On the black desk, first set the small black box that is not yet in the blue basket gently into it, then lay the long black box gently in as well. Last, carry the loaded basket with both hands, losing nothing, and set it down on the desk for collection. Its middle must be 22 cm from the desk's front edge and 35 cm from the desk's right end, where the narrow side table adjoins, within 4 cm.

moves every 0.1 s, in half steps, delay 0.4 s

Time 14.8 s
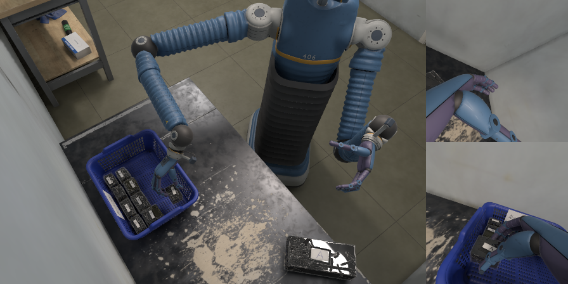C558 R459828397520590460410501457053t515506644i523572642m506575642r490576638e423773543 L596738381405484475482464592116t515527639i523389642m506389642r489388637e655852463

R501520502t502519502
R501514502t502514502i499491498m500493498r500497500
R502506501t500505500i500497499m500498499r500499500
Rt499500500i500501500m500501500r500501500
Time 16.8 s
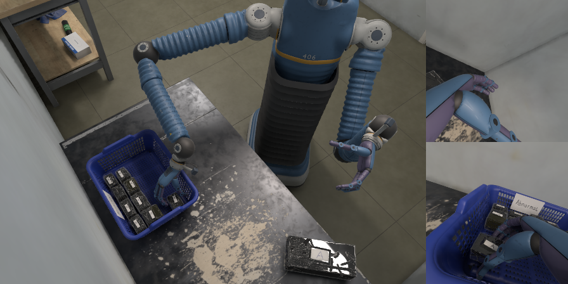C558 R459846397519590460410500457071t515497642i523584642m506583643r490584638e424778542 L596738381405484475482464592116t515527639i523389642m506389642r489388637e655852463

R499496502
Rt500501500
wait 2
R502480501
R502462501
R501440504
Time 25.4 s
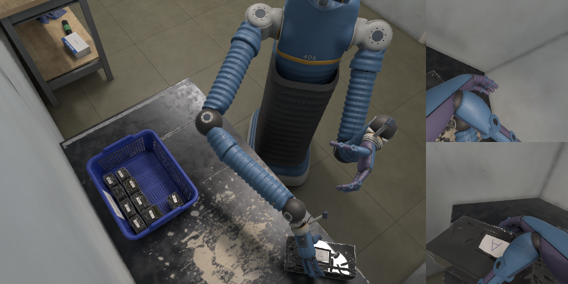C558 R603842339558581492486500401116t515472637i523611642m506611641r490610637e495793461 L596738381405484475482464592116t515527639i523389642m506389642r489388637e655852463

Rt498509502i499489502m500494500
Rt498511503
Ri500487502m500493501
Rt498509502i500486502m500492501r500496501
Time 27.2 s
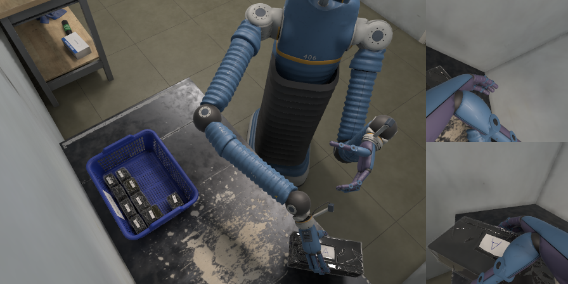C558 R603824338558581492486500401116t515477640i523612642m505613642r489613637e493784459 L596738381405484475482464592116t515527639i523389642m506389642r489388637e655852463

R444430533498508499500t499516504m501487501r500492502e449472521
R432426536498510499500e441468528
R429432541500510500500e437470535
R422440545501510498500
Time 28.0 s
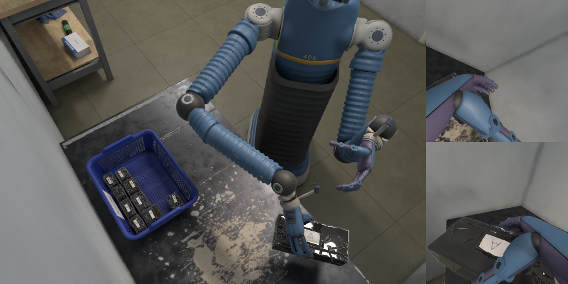C558 R582805349557581485476499403116t515476640i523612642m506613642r489613637e472775470 L596738381405484475482464592116t515527639i523389642m506389642r489388637e655852463

R409494552500512500500e438500562
R410496550500512500500t499515504i499480503m500488501r500491502e439500566
R410498550502512501500e443502567
R409496552502512501500e447502569
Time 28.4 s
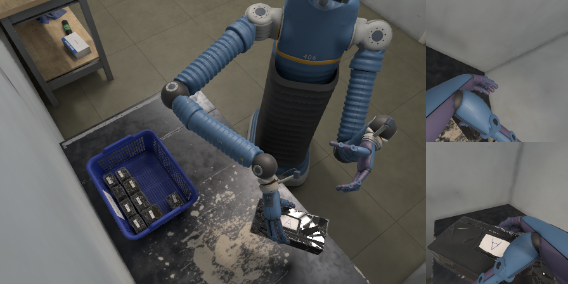C558 R562801360556581480467500406116t515476640i523612642m506613642r489613637e457773483 L595738381405484475482464592116t515527639i523389642m506389642r489388637e655852463

R409494552500514500500e447500573
R407494552500514500500e451498574
R408494550500512500500e456494573
R410496550500512500500e457496577
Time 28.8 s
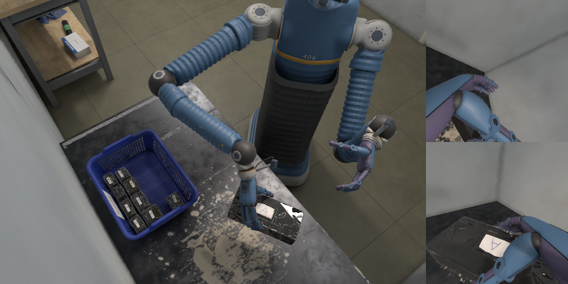C558 R542801370554581475458500409116t514476640i522612642m506612642r489612638e444773499 L595738381405484475482464592116t515527639i523389642m506389642r489388637e655852463

R410496550500512500500e461496577
R410494550502512501500e465496576
R409494552502512501500e466490580
R409494552499514502500e471492579
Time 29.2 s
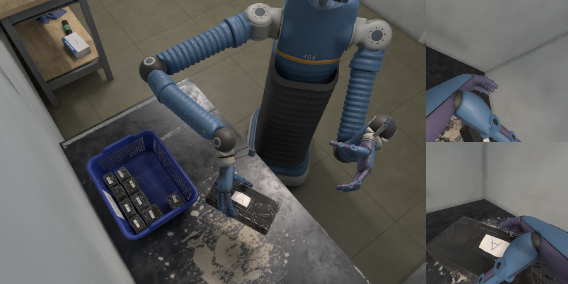C558 R522802381551580470449500414116t514475640i522611642m506612642r489612638e433772517 L595738381405484475482464592116t515527639i523389642m506389642r489388637e655852463

R409496552499514502500t501516504e472490582
R410496550500512500500
R410496550500512500500
R410494550500514500500
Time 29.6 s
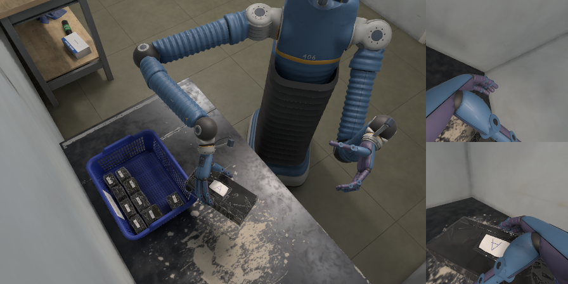C558 R501802392548581465441500419116t514475640i522611642m506612642r489612638e425770535 L595738381405484475482464592116t515527639i523389642m506389642r489388637e655852463

R409496552500514500500
R409494552500512500500
R410494550502512501500t499514504
R410494550502514501500
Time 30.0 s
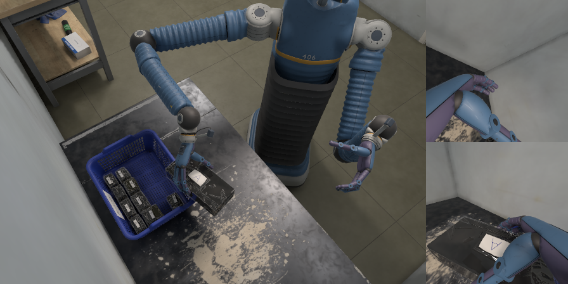C558 R481802402544581461433500426116t516476640i522612642m506612642r489612638e421768553 L595738381405484475482464592116t515527639i523389642m506389642r489388637e655852463

R410494550499514502500
R409494552499512502500
R410494550500512500500
R413494547500514500500
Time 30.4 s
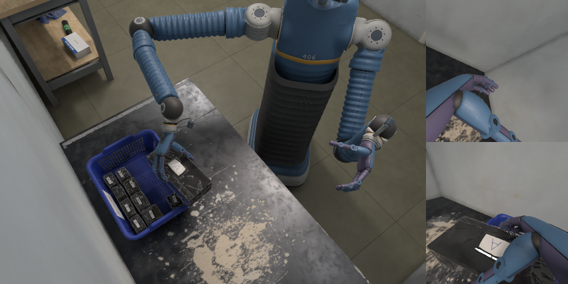C558 R461802413540581457426501432116t515475639i522611642m506612642r489612638e419765570 L595738381405484475482464592116t515527639i523389642m506389642r489388637e655852463

R422494545500512500500
R443496536500508500500
R461494523499506502500
R480494511
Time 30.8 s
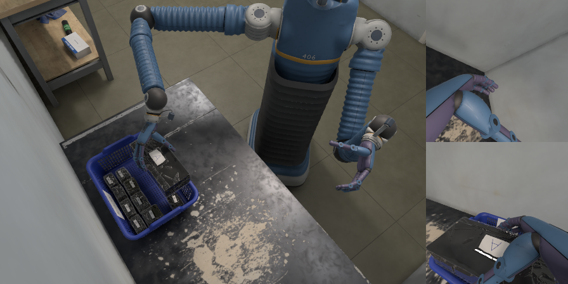C558 R441802423536581453420500440116t515474639i522611642m506611642r489611638e419761585 L595738381405484475482464592116t515527639i523389642m506389642r489388637e655852463

hold
hold
hold
Rt499516504i500483502r501493501 L503496503
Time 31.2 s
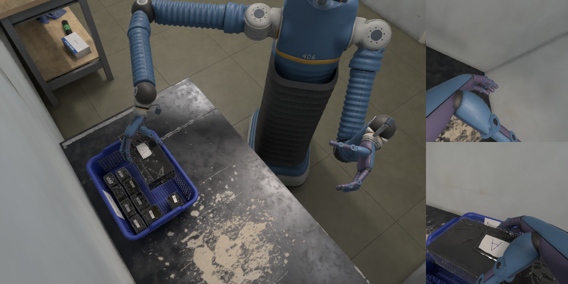C558 R431803428533581451417500444116t515474639i522611642m506611642r489611638e420759591 L595738381405484475482464592116t515527639i523389642m506389642r489388637e655852463

hold
R506492502
hold
Ri499480503r501491502
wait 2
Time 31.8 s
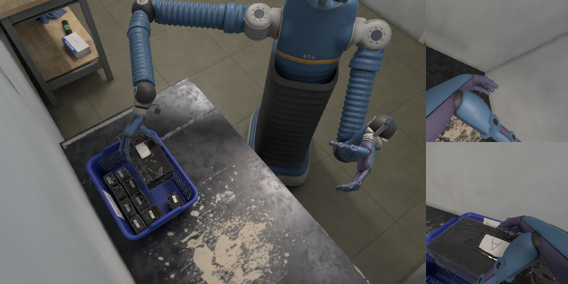C558 R431803428533581451417500444116t515477640i523612642m506612642r489612638e420759591 L595738381405484475482464592116t515527639i523389642m506389642r489388637e655852463

R501512502
R501534502500498500500
R499560502500494500500
R497576503
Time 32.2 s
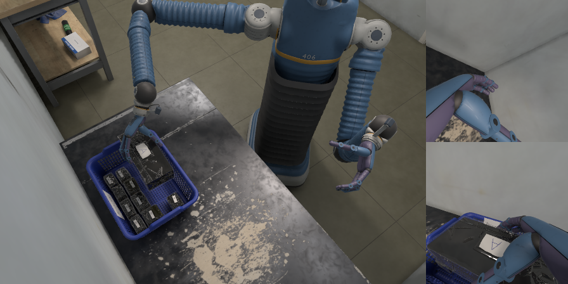C558 R432803428533581452417500444116t515477640i522612642m506612642r489612638e420759591 L595738381405484475482464592116t515527639i523389642m506389642r489388637e655852463

R499584504
R503584503t499512503m500487501r500490502
R503578503
R501568502500500500500
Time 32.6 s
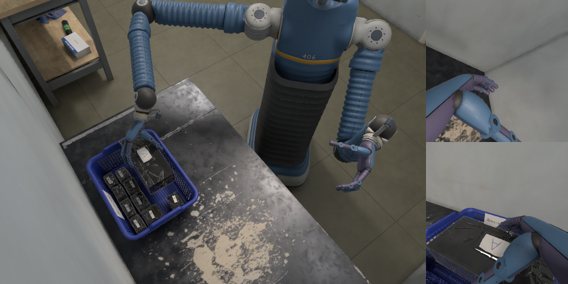C558 R431816428534581453419500441116t515477640i522612642m506612642r489612638e420760590 L595738381405484475482464592116t515527639i523389642m506389642r489388637e655852463

R501548502
R503530503
R501516502
R501512502t499509503i500485503m501491501r501493501
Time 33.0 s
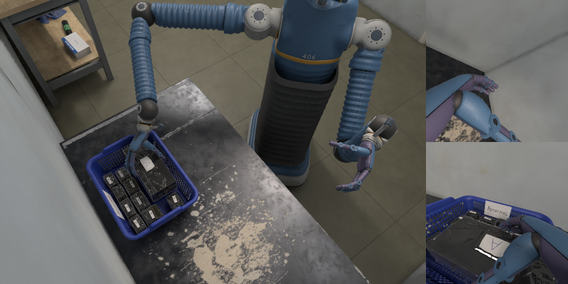C558 R431834428535581453419500441116t515476640i522612642m505612642r489612638e419763588 L595738381405484475482464592116t515527639i523389642m506389642r489388637e655852463

R502504501t500503501i500495501m500497500r500498500
R502498501t500501500i500501500m500501500r500501500
Rt500502500i500501499m500501499
Rt500501500i500501499m500501499r500501499
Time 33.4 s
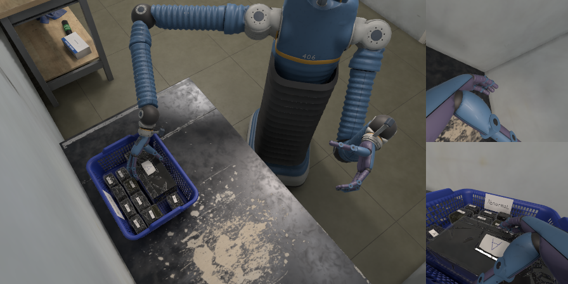C558 R431840429535581453419500441116t515475640i522612642m505612642r489612638e419764586 L595738381405484475482464592116t515527639i523389642m506389642r489388637e655852463

Rr500501499
Rt500499500i500503498m500503498r500503498
Rt500493498i500506496m500506496r500506496
Rt500490495i500507495m500507495r500507495
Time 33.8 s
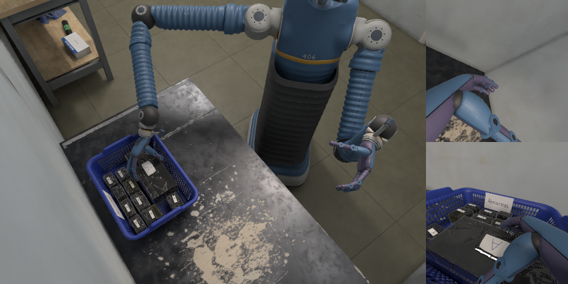C558 R431841428535581453419500441116t515475639i522614641m505614641r489614638e419764586 L596738381405484475482464592116t515527639i523389642m506389642r489388637e655852463

Rt500489495i500504498m500503498r501504497
Rt500489494i501500500m501499500
Rt500490495i501497502m501497502
Rt500491495i500497502m500497502r500501499
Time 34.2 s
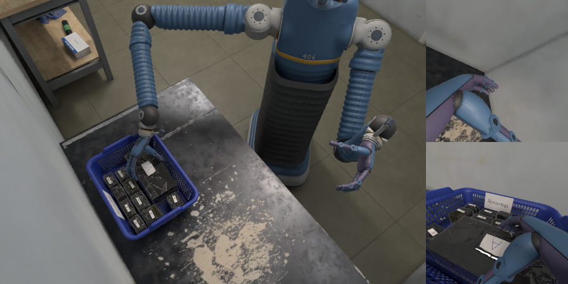C558 R431840428535581453419500441116t515473639i522620637m505620637r489619634e419764586 L595738381405484475482464592116t515527639i523389642m506389642r489388637e655852463

R501494502t499492495i500497502m500497502
R500494500t499492495
hold
Rt499495496
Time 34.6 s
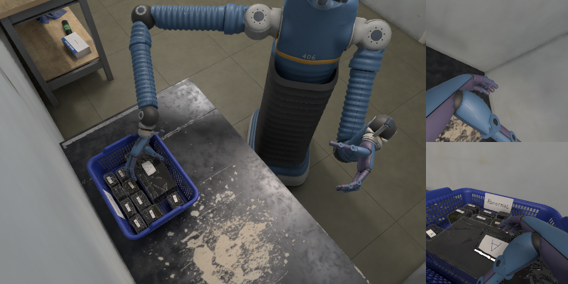C558 R431840428534581452419500442116t516468636i523619638m506618638r490620632e419764586 L595738381405484475482464592116t515527639i523389642m506389642r489388637e655852463

Rt499494496
Rt499493495
Rt499492495
Rt498491494
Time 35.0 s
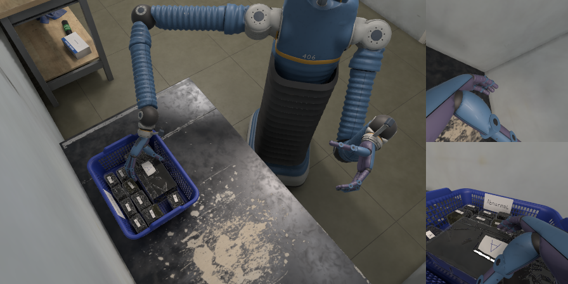C558 R430840428534581452419500442116t515465634i523617639m506616639r490621632e419764586 L595738381405484475482464592116t515527639i523389642m506389642r489388637e655852463

Rt498490493
Rt498489493
Rt498488492
R505496503500498500500
Rr499503500
Rt499491494r499504500
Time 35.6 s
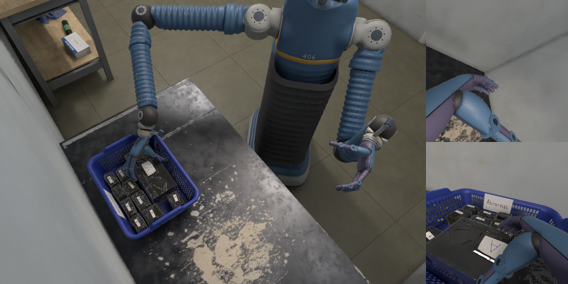C558 R430840428534581452419500442116t515463632i523617639m506616639r490620632e419764586 L595738381405484475482464592116t515527639i523389642m506389642r489388637e655852463

Rr499505499
Rt499492494r499506499
Rt499492494r499506498
hold
Rt499493495r499507498
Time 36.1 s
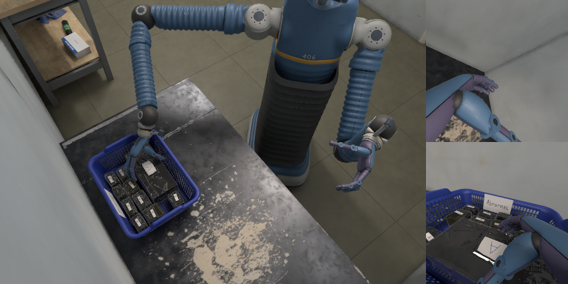C558 R430840428534581452419500441116t514461632i523617639m506616639r490618633e419764586 L595738381405484475482464592116t515527639i523389642m506389642r489388637e655852463

hold
Rr499508498
Rr499508497
Rt500493495
Rt500493496r499508497
hold
Rt500494496r499508498
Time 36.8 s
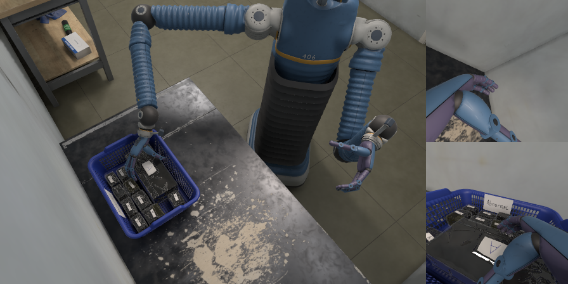C558 R430840428534581452419500441116t514461632i523617639m506616639r490619633e419764586 L595738381405484475482464592116t515527639i523389642m506389642r489388637e655852463

hold
Rt499493495
hold
hold
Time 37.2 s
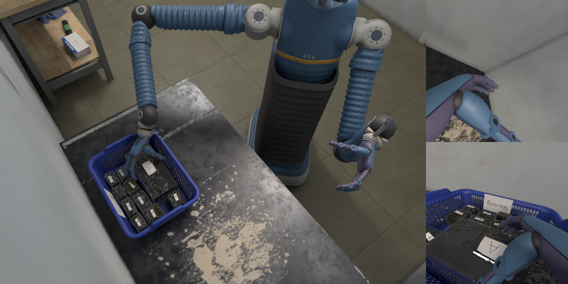C558 R430840428535581453419500441116t514461632i523617639m506616639r489621632e419764586 L595738381405484475482464592116t515527639i523389642m506389642r489388637e655852463

hold
hold
hold
Rr499506498
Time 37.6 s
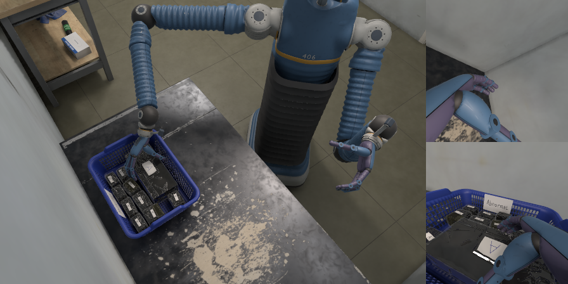C558 R430840428534581452419500441116t514461632i523617639m506616639r490621632e419764586 L595738381405484475482464592116t515527639i523389642m506389642r489388637e655852463

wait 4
Rt500492495
hold
hold
Rt500492494
hold
Rt500491494
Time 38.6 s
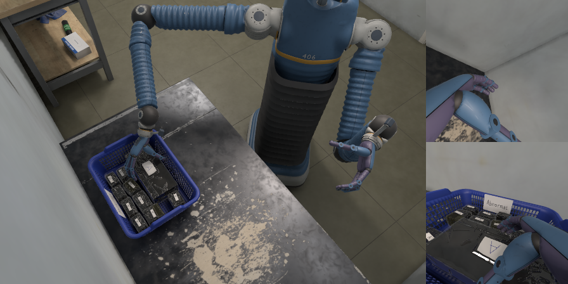C558 R430840428534581452419500441116t514461632i523617639m506616639r490621632e419764586 L595738381405484475482464592116t515527639i523389642m506389642r489388637e655852463

hold
Rt500491494
Rt499490493
hold
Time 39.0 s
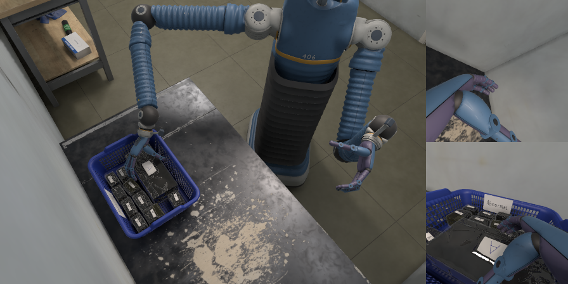C558 R430840428534581452419500442116t514461632i523617639m506616639r490621632e419764586 L595738381405484475482464592116t515527639i523389642m506389642r489388637e655852463

Rt499489492
hold
Rt499488491
Rt499487490r499505499
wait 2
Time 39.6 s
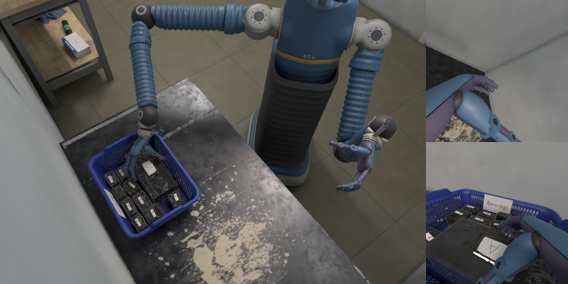C558 R430840428534581452419500442116t514461632i523617639m506616639r490621632e419764586 L595738381405484475482464592116t515527639i523389642m506389642r489388637e655852463

Rt499488491
hold
hold
Rr499506498
